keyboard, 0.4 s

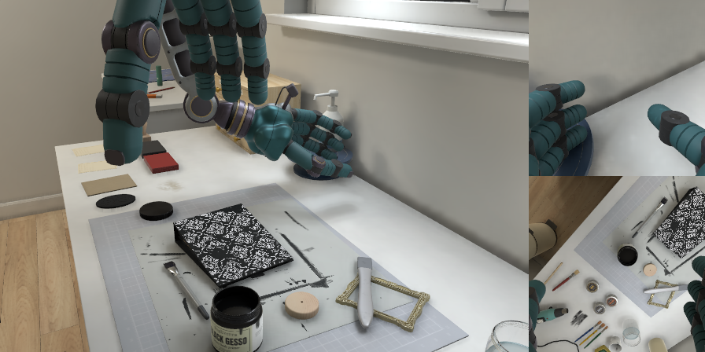R -80 112 468, 0 100 0, 32 0 95, 202, tips 0 -119 232, 37 116 235, 0 116 235, -37 116 235. L 179 372 1008, 92 38 9, 2 18 -98, 87, tips 0 59 232, 37 -56 234, 0 -56 234, -37 -58 235. Camera 465, 0 39 92, 100 0 0

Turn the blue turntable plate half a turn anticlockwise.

R> d1 w1 L> d34 w19 q2 ring 0 1 0
